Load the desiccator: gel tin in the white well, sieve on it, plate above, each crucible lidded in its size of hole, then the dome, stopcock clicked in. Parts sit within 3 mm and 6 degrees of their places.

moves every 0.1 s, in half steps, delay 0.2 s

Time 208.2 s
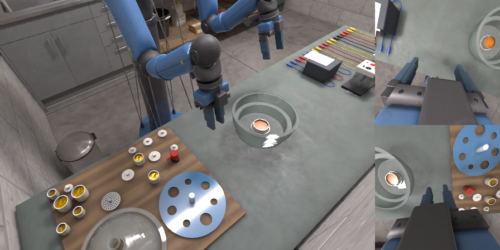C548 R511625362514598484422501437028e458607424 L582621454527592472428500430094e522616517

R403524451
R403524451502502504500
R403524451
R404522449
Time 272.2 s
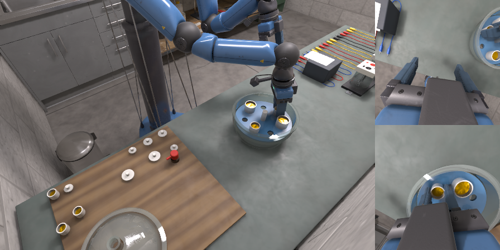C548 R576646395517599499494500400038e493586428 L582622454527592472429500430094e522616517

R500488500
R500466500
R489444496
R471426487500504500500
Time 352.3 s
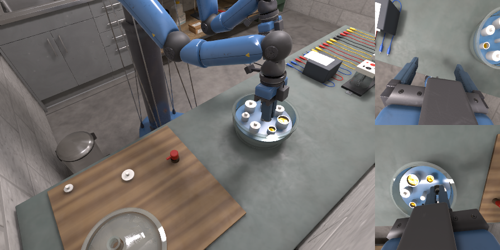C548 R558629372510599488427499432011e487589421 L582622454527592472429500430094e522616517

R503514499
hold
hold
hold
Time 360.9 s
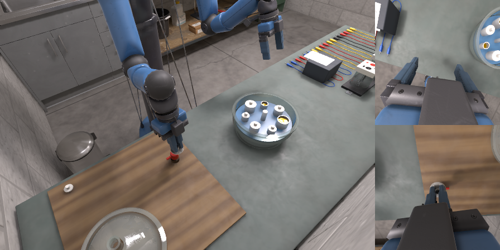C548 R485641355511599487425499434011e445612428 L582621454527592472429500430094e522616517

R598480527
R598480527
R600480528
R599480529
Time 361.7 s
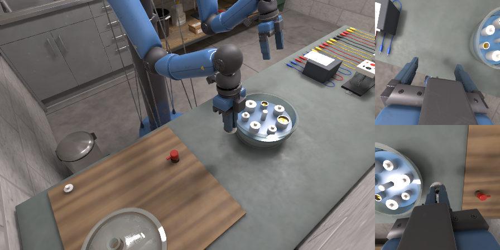C548 R529633367511599487425500434011e467604424 L582622454527592472429500430094e522616517

R597480528
R598480527
R597484528
R594492526
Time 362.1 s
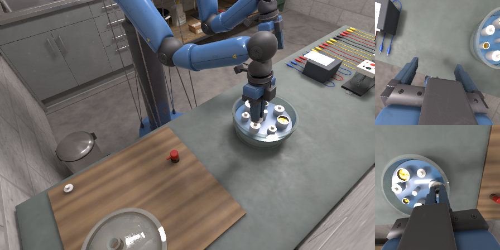C548 R551629373511599487425500434011e481595423 L582622454527592472429500430094e522616517

R580504522
R560516517
R534520509
R512518503
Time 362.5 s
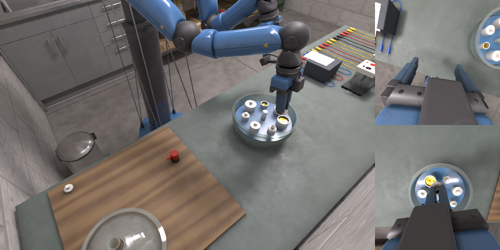C548 R571627379510599487425499434011e495582423 L582622454527592472429500430094e522616517

R502512501
R498504499500498500500
R498500499
hold
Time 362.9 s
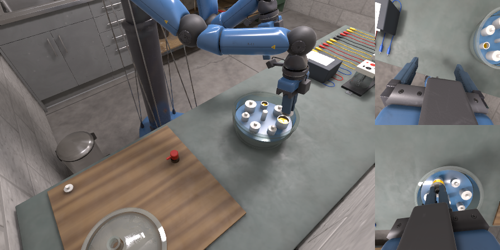C548 R576631380511599487425500434011e498578423 L582622454527592472429500430094e522616517

hold
R500516500
R500532500
R500536500
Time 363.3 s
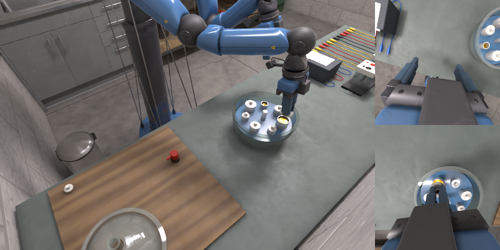C548 R575631380511599487426500433011e498578423 L582622454527592472429500430094e522616517

R500530500
R499522502
R499514502
hold
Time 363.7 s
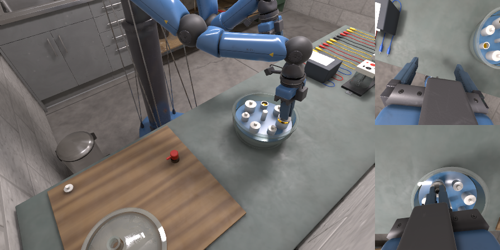C548 R576638380511599488426500433011e498578423 L582622454527592472429500430094e522616517

hold
R500500500500500500510
R500500500500500500509
hold
hold
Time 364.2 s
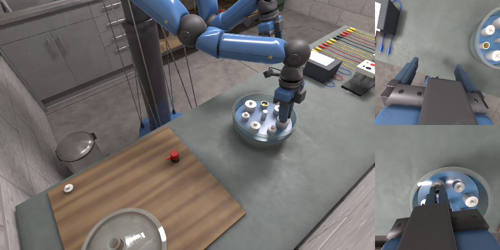C548 R575640380511599487426500433011e498579423 L582621454527592472429500430094e522616517

hold
hold
R498496499
R498478499
R490460497
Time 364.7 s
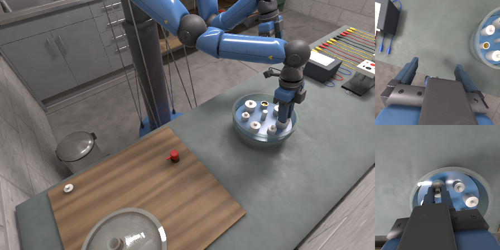C548 R576640380511599487426500433020e498579423 L582622454527592472429500430094e522616517

R460456490500502500500
R424464482500504500504
R402482476500504500500
R394498471500504500500
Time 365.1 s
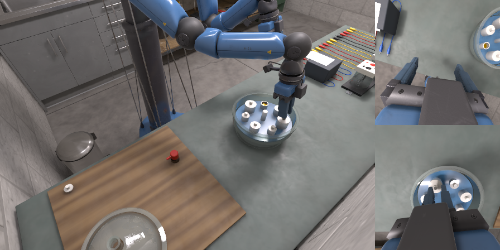C548 R572633379511599487425500433020e494582423 L582622454527592472429500430094e522616517

R391510472
R391512472501504503500
R391514472501504503500
R393514473500504500500
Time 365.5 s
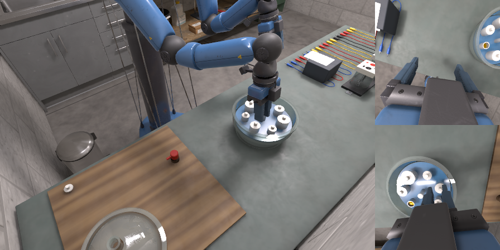C548 R550632373512598487424500435024e479596424 L582621454527592472428500430094e522616517

R393512473500504500500
R391512472501504503500
R393512473501504503500
R393512473500504500500
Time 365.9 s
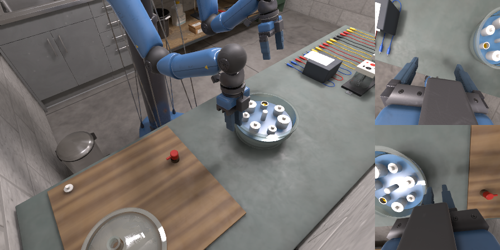C548 R526634367511598487422501438024e465605425 L582622454527592472428500430094e522616517

R394512471500506500500
R395512472
R394512474499504502500
R393512473499504502500
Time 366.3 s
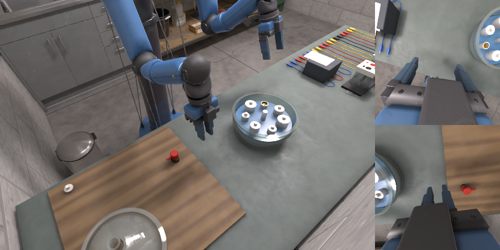C548 R503637361511598487420501440024e452610428 L582622454527592472428500430094e522616517

R394510471499504502500
R394510471499504502500
R395510472500504500500
R394512474502504501500
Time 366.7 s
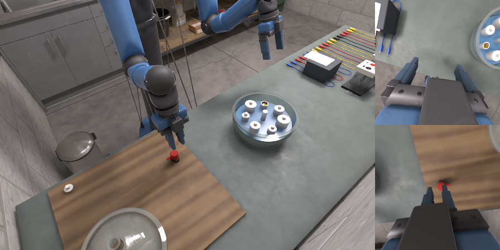C548 R479639355510598486418500442024e443613430 L582621454527592472428500430094e522616517

R394512474501504503500
R395512472499504502500
R394510471499506502500
R393510473
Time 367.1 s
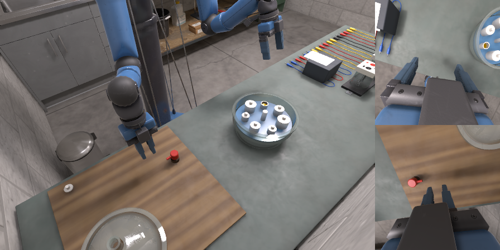C548 R456642349510599486417501445024e436614430 L582622454527592472428500430094e522616517

R393512473500504500500
R394510471500504500500
R394510471499504502500
R394510474499504502500
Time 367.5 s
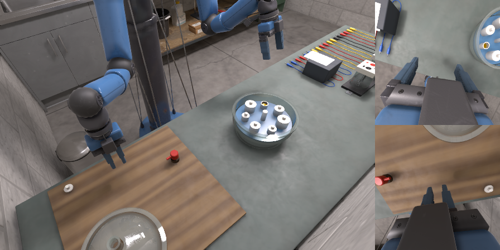C548 R433645343510599486415501448024e429613426 L582622454527592472428500430094e522616517

R397510473499504502500
R402510473499504502500
R416508477499504502500
R431506482
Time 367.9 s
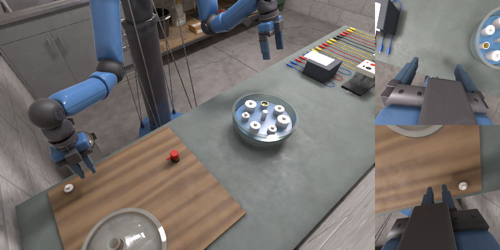C548 R409647337509599485413501450024e422610420 L582622454527592472428500430094e522616517

R452504487499502502500
R467502492
R483500497
hold
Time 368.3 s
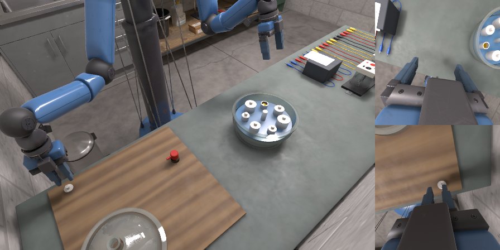C548 R394649332508598485412500452024e415607415 L582621454527592472428500430094e522616517

hold
hold
hold
hold
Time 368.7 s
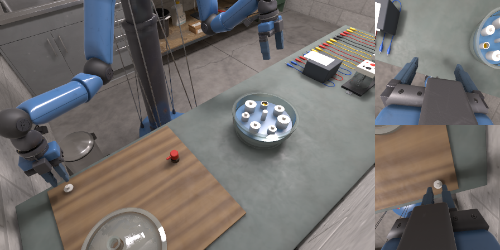C548 R392649332508599485412500452024e414606414 L582622454527592472429500430094e522616517

R500514500
R500530500
R500540500
R500540500
R500530500
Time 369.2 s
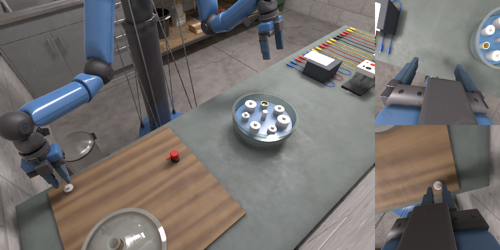C548 R392652332508599485412500452024e415606415 L582621454527592472429500430094e522616517

R500518500
R500508500
R500502500
hold
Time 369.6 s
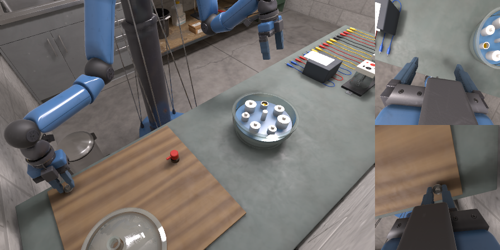C548 R392659332508599485412500452024e415607415 L582621454527592472429500430094e522616517

R500500500500500500483
hold
hold
hold
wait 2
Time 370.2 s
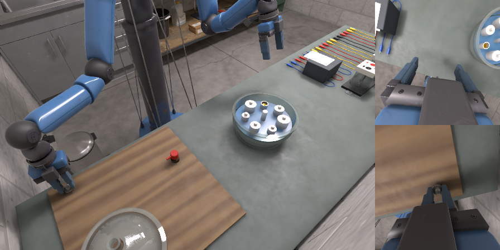C548 R392659332508599485412500452016e415607415 L582622454527592472429500430094e522616517

hold
hold
R503478502500500500504
R512458507
R541450518
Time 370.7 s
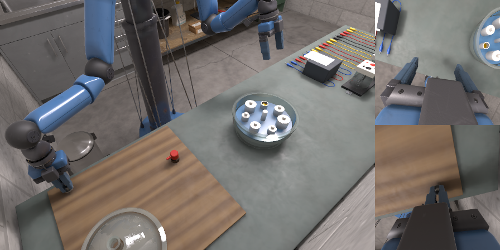C548 R392659332508599485412500452011e415607415 L582622454527592472429500430094e522616517

R572452532501496498500
R591462539
R599476541503496499500
R603484541503494499500
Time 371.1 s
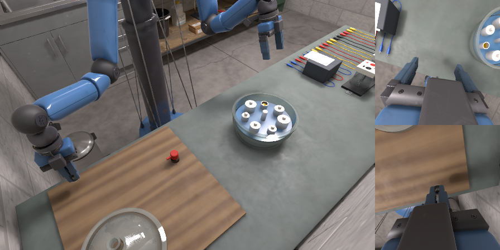C548 R403648336508598485413499451011e419609419 L582621454527592472429500430094e522616517

R603486541500494500500
R601486542500494500500
R601486542501494498500
R602486543
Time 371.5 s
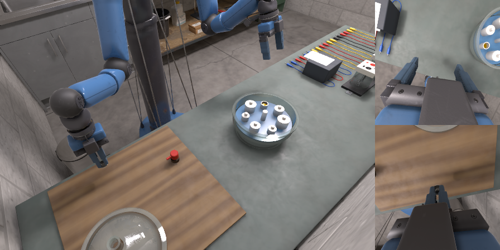C548 R425645346508599485415499448011e427613428 L582622454527592472429500430094e522616517

R604488544501496498500
R603486541501494498500
R602486540501494498500
R602488543501494498500
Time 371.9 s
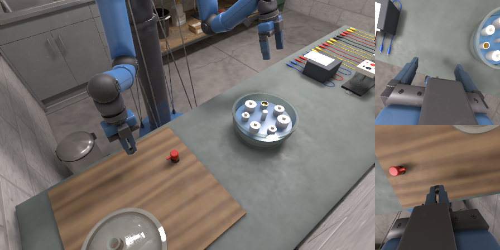C548 R447642355509599486417499445011e432615435 L582621454527592472429500430094e522616517

R602488543501494498500
R602486543498494499500
R603484541
R603486541499496497500
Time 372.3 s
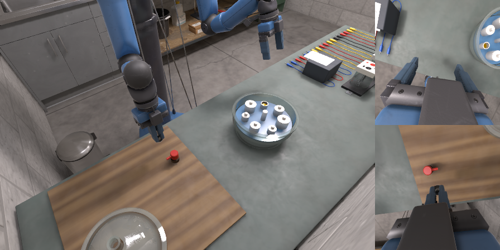C548 R469639364510599486419499441011e437616439 L582621454527592472429500430094e522616517

R605486540499494497500
R603486541499494497500
R603486541499494497500
R602486543499494497500
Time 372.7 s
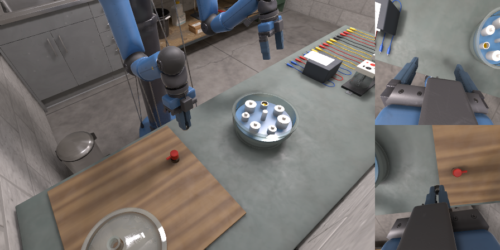C548 R492636373511598485421499438011e443615439 L582621454527592472429500430094e522616517

R603484541500494496500
R603486541501494498500
R602486543502496501500
R602486543503496502500
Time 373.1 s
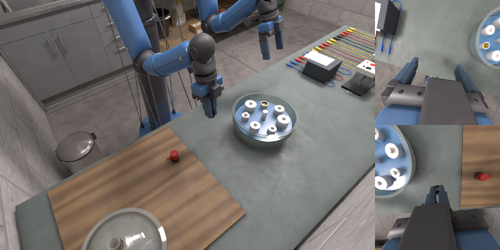C548 R514632382513598485424500435011e452613437 L582621454527592472429500430094e522616517

R602486543503494502500
R601484542502494501500
R601484542501494498500
R601490542
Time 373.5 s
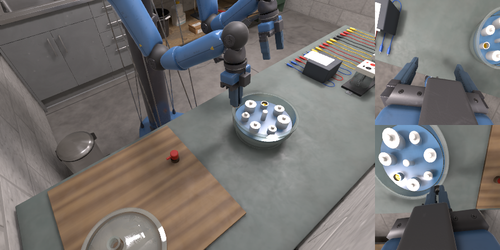C548 R537630392511599487427499432011e466608435 L582622454527592472429500430094e522616517

R597496540501496498500
R583508533500496500500
R563518527500496500500
R537522516
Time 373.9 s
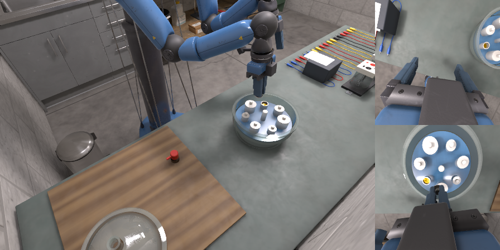C548 R558628401511599488429500430011e481600436 L582621454527592472429500430094e522616517

R516520505
R503512499499500497500
R498504499
hold
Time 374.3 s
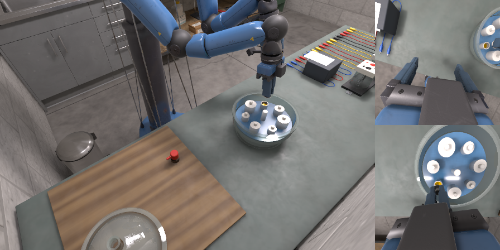C548 R566633404511599488430500429011e486596437 L582622454527592472429500430094e522616517

hold
hold
R500516500
R498532499
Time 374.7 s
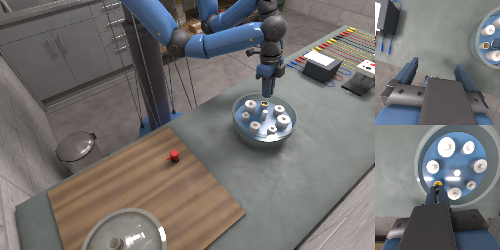C548 R565633404512599488430500429011e486596437 L582622454527592472429500430094e522616517

R498538499
R498532499
R499522502
R500514500
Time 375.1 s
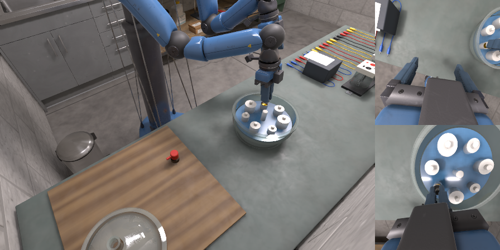C548 R565640404512599488430500429011e485597437 L582622454527592472429500430094e522616517

hold
hold
R500500500500500500510
R500500500500500500509
hold
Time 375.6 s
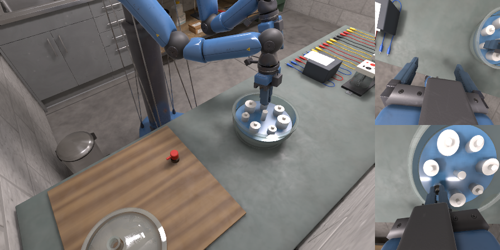C548 R565642404512599488430500429011e484598437 L582621454527592472429500430094e522616517

hold
hold
hold
R499496502
R499480502
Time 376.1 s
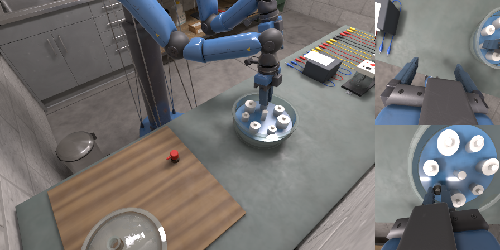C548 R565642404512599488430500429020e484598437 L582622454527592472429500430094e522616517

R497460498
R480446479
R459444459498502499532
R442462442
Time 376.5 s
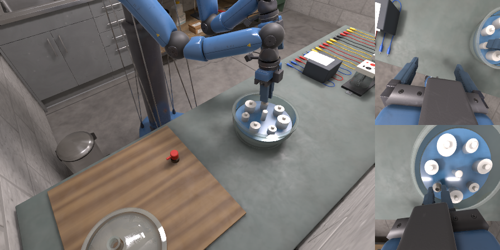C548 R565636403512598488430500429020e485598437 L582622454527592472429500430094e522616517

R430482430498504499500
R424494424498504499500
R424498424497504498500
R426502425497504498500
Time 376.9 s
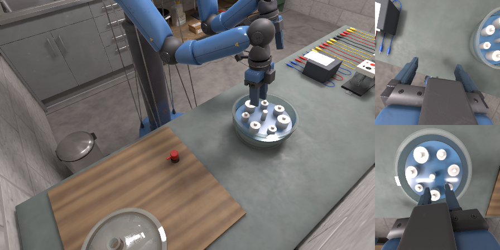C548 R551629389513598486428500430044e479600433 L582622454527592472428500430094e522616517

R425502427497504498500
R426500425497504498500
R426500425497504498500
R426500425497504498500
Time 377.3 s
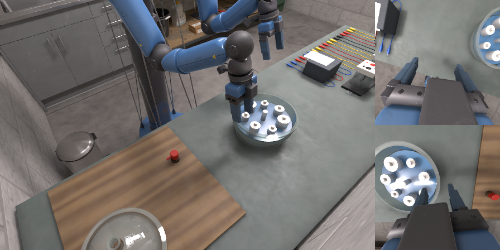C548 R535629373515598484426500432052e469604428 L582622454527592472429500430094e522616517

R423502426497504498500
R423502426496504500500
R426500425496504500500
R428498426497504498500
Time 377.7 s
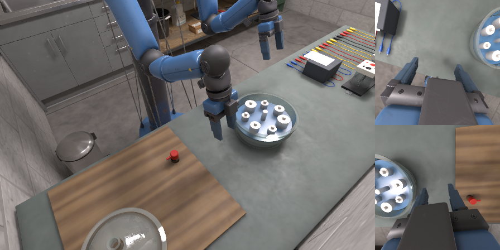C548 R518630356516597481424500435052e462606423 L582622454527592472428500430094e522616517

R426500425497504498500
R424500424497504498500
R424500424498504499500
R426500425497504498500
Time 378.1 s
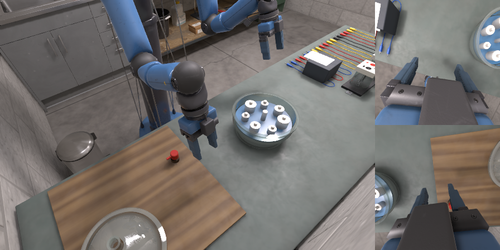C548 R502630340517596479423500437052e455605417 L582622454527592472429500430094e522616517

R425500427497504498500
R425500427497504498500
R426500425497504498500
R426498425497504498500
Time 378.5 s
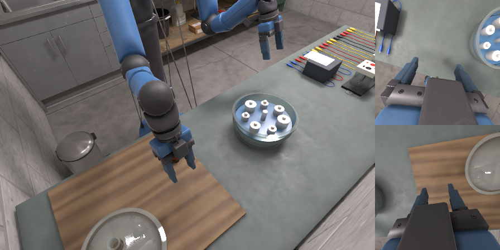C548 R485630323518595477421500439052e449602408 L582622454527592472429500430094e522616517

R425498427497504498500
R425500427497504498500
R426500425496504500500
R428500426496504500500
